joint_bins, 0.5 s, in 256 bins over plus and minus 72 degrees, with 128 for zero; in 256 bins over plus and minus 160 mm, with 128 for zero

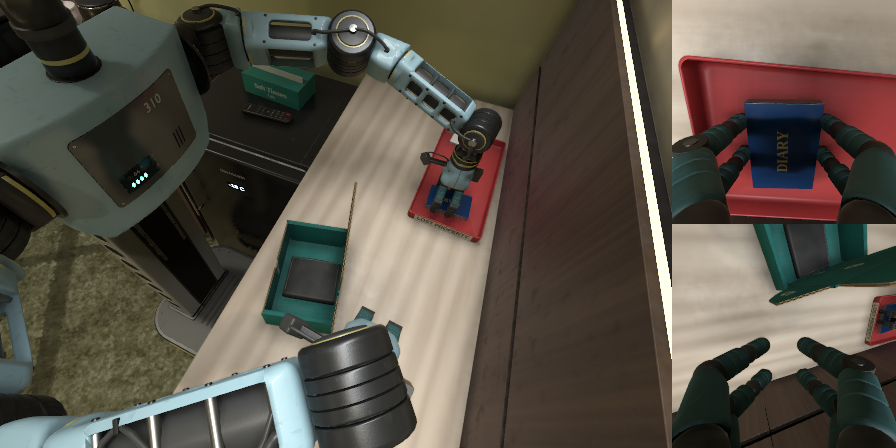R joints 96 34 -80 73 104 -92 -46, 565 -133 1079, 2 31 -95, 5 95 31, 25, tips 19 -21 131, 19 21 131, -19 21 131, -19 -21 131. L joints 94 32 -122 45 -66 72 102, 613 346 880, 0 0 -100, -7 100 0, 65, tips 19 40 131, 19 -41 131, -19 -41 131, -19 40 131. Torso joints 693. Base. Camera 550 -237 1534, -19 50 -84, 91 42 4

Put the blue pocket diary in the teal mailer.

128 128 128 128 128 128 128 58 128 128 128 128 128 128 128 128 128 128 128 128 134 130 128 133 127 132 130 114 128 128 128 128 128 128 128 128 128 128 128 128 128 128 128 128
